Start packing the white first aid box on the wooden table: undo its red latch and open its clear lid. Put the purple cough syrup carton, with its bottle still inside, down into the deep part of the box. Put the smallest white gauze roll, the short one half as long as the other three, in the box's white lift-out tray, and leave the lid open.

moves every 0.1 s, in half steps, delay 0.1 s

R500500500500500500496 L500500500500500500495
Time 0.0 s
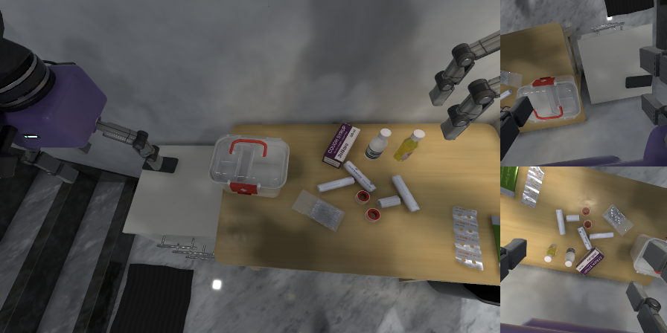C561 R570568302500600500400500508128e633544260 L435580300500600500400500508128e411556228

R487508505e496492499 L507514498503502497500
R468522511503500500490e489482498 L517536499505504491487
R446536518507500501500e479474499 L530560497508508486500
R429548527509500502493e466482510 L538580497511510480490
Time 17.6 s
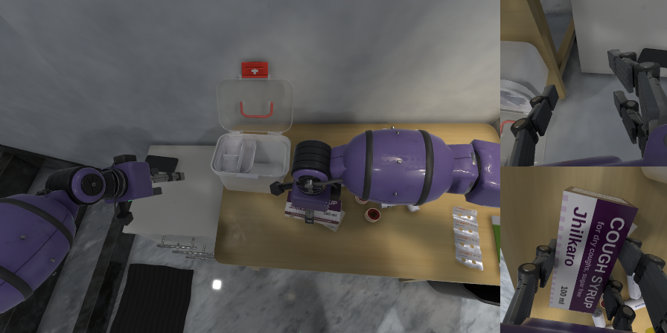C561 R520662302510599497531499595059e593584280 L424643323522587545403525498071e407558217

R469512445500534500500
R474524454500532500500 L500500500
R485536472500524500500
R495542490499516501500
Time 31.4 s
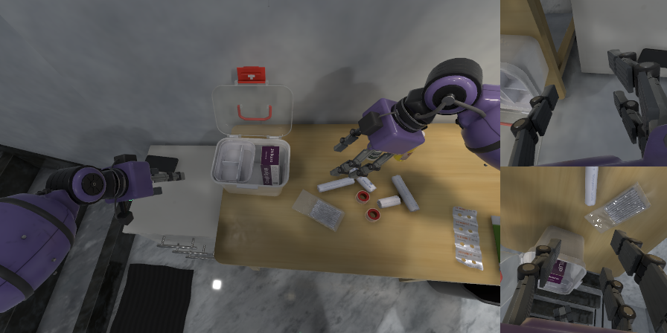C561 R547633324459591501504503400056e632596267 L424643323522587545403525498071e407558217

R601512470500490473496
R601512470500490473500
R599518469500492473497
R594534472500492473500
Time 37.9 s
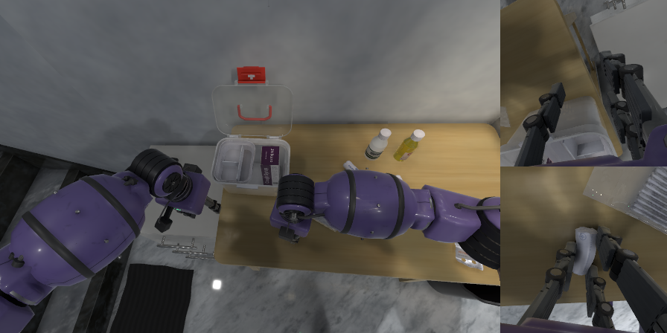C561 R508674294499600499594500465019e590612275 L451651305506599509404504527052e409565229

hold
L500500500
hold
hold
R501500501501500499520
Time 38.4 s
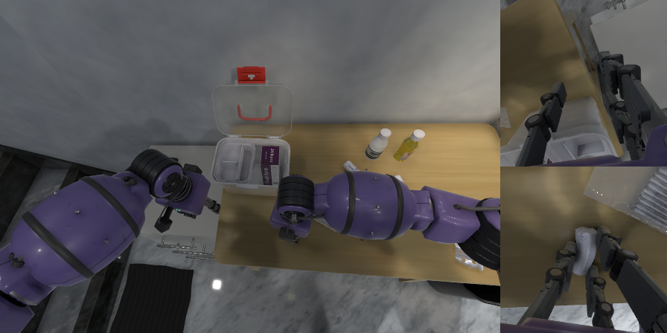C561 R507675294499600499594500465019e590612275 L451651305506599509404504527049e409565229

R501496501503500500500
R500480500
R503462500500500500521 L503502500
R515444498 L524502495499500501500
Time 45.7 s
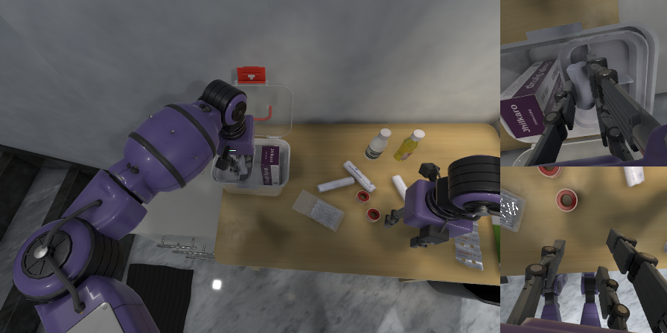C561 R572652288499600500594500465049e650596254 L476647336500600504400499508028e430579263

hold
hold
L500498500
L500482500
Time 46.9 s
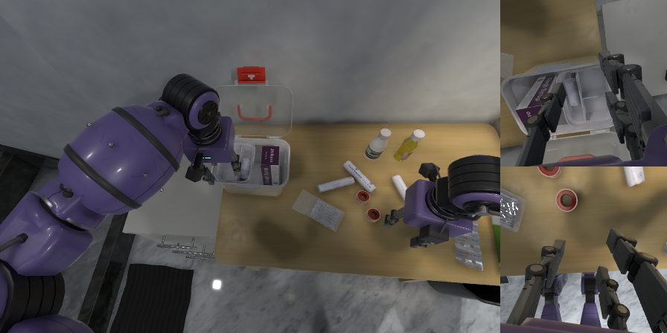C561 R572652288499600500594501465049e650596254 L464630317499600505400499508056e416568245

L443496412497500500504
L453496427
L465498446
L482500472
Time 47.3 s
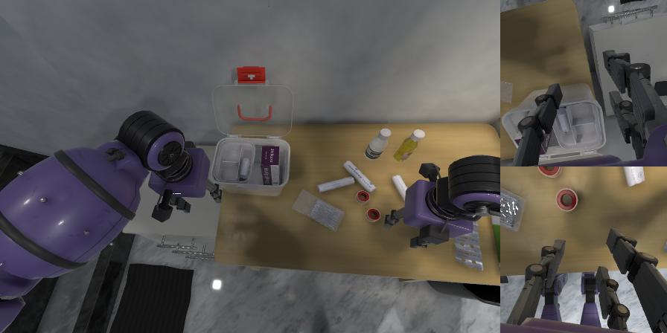C561 R572652288499600500594501465049e650596254 L454629301499600504400499508060e409560227

L494500492
hold
hold
hold
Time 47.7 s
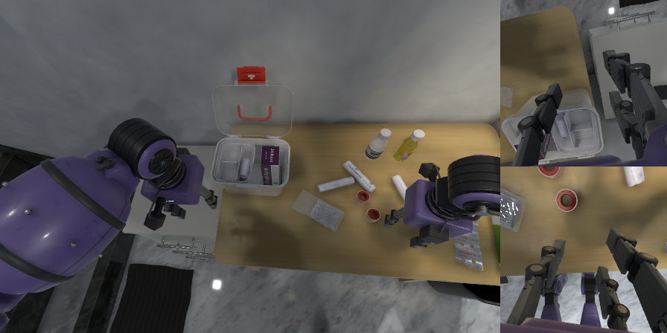C561 R572652288499600500594500465049e650596254 L453629300499600504400499508060e409560226

hold
hold
hold
hold
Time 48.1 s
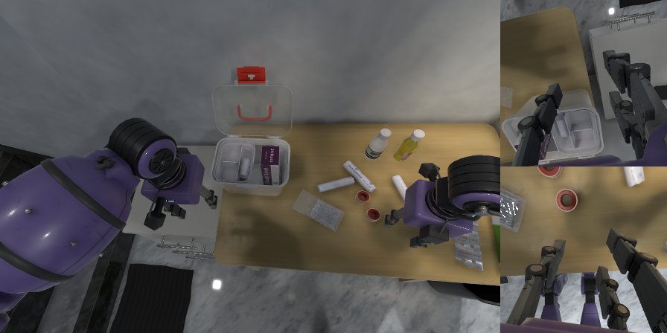C561 R572652288499600500594500465049e650596254 L453629300499600503400499508060e409560226

hold
hold
hold
hold
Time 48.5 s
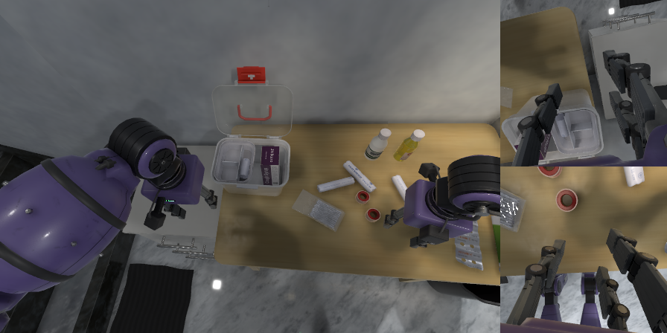C561 R572652288499600500594500465049e650596254 L453629300499600503400499508060e409560227

done
